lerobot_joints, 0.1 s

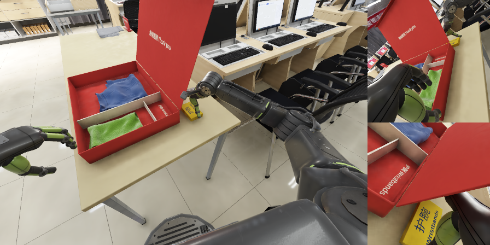R joints 59 41 -58 91 50 -66 29, 588 -193 39, 0 0 -100, 97 26 0, 96, tips 15 -33 110, 21 126 110, 4 127 111, -13 127 107, -30 122 87. L joints 82 96 -68 143 93 -46 10, 341 225 203, 20 -16 -97, -73 63 -26, 50, tips 15 -14 124, 21 -79 126, 4 -79 125, -13 -80 122, -27 -82 109. Torso joints 335. Base. Head -16 49. Camera 97 -21 521, 63 -18 -75, -28 -96 0
{"right_j1.pos": 59.1, "right_j2.pos": 40.9, "right_j3.pos": -58.5, "right_j4.pos": 90.9, "right_j5.pos": 50.0, "right_j6.pos": -66.3, "right_j7.pos": 28.6, "right_grip.pos": 100, "right_thumb_x.pos": 14.8, "right_thumb_y.pos": -33.0, "right_thumb_z.pos": 109.6, "right_index_x.pos": 21.3, "right_index_y.pos": 126.2, "right_index_z.pos": 110.4, "right_middle_x.pos": 4.1, "right_middle_y.pos": 126.7, "right_middle_z.pos": 111.5, "right_ring_x.pos": -12.6, "right_ring_y.pos": 127.4, "right_ring_z.pos": 107.4, "right_little_x.pos": -29.7, "right_little_y.pos": 122.5, "right_little_z.pos": 86.6, "left_j1.pos": 82.3, "left_j2.pos": 96.1, "left_j3.pos": -68.4, "left_j4.pos": 143.3, "left_j5.pos": 93.2, "left_j6.pos": -46.1, "left_j7.pos": 10.0, "left_grip.pos": 52, "left_thumb_x.pos": 15.2, "left_thumb_y.pos": -14.1, "left_thumb_z.pos": 124.4, "left_index_x.pos": 21.0, "left_index_y.pos": -79.3, "left_index_z.pos": 125.5, "left_middle_x.pos": 4.0, "left_middle_y.pos": -79.3, "left_middle_z.pos": 125.4, "left_ring_x.pos": -12.7, "left_ring_y.pos": -80.3, "left_ring_z.pos": 121.9, "left_little_x.pos": -27.4, "left_little_y.pos": -82.3, "left_little_z.pos": 109.4, "t1.pos": 335.0, "forward.pos": 0.0, "left.pos": 0.0, "turn_left.pos": 0.0, "pan.pos": -16.0, "tilt.pos": 48.6}

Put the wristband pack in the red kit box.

{"right_j1.pos": 58.5, "right_j2.pos": 40.9, "right_j3.pos": -58.6, "right_j4.pos": 90.5, "right_j5.pos": 49.5, "right_j6.pos": -65.5, "right_j7.pos": 28.6, "right_grip.pos": 100, "right_thumb_x.pos": 14.7, "right_thumb_y.pos": -32.8, "right_thumb_z.pos": 109.7, "right_index_x.pos": 21.2, "right_index_y.pos": 126.4, "right_index_z.pos": 110.3, "right_middle_x.pos": 4.1, "right_middle_y.pos": 126.7, "right_middle_z.pos": 111.4, "right_ring_x.pos": -12.5, "right_ring_y.pos": 126.7, "right_ring_z.pos": 108.1, "right_little_x.pos": -29.5, "right_little_y.pos": 121.9, "right_little_z.pos": 87.4, "left_j1.pos": 82.3, "left_j2.pos": 96.1, "left_j3.pos": -68.4, "left_j4.pos": 143.3, "left_j5.pos": 93.2, "left_j6.pos": -46.1, "left_j7.pos": 10.0, "left_grip.pos": 52, "left_thumb_x.pos": 15.3, "left_thumb_y.pos": -14.0, "left_thumb_z.pos": 124.4, "left_index_x.pos": 21.0, "left_index_y.pos": -79.5, "left_index_z.pos": 125.5, "left_middle_x.pos": 3.9, "left_middle_y.pos": -79.0, "left_middle_z.pos": 125.4, "left_ring_x.pos": -12.8, "left_ring_y.pos": -80.1, "left_ring_z.pos": 121.9, "left_little_x.pos": -27.5, "left_little_y.pos": -83.0, "left_little_z.pos": 109.3, "t1.pos": 335.0, "forward.pos": 0.0, "left.pos": 0.1, "turn_left.pos": 0.0, "pan.pos": -15.9, "tilt.pos": 48.6}
